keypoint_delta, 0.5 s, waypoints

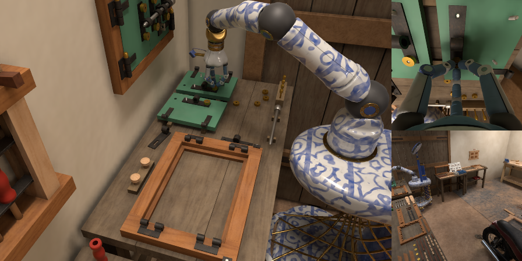R 66 689 1132, 0 100 0, 72 0 69, 8, tips 0 -12 146, 10 6 146, -10 6 146. Base. Camera 1557, -1 64 77, 100 1 0

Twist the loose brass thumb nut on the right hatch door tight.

R499499500533501489469501510t500499501i501500501m500500500 B500500500
